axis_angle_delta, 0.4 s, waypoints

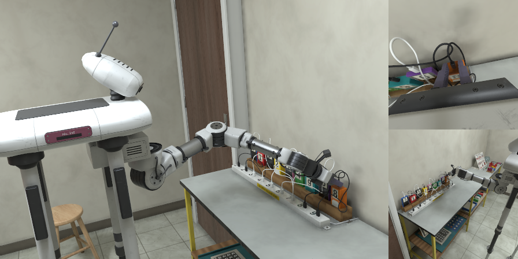R 964 -184 152, 82 0 -58, 0 -100 1, 23. Base. Camera -45 -1393 822, 32 91 -26, 93 -35 -10

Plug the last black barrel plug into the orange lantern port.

position: -3.6 0.1 2.4
